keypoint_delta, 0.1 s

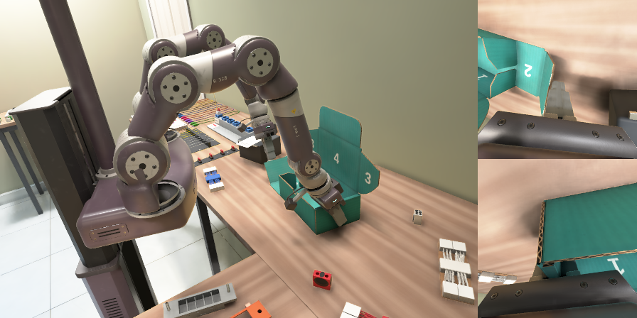R 202 552 695, 40 91 13, -34 2 94, 15. L 54 511 1044, 16 91 -37, -34 41 85, 0. Base. Camera 1461, -6 44 90, 99 13 0

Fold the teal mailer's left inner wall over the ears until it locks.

R502504501495500506501500487 L521526509495502502497499493 B500500500
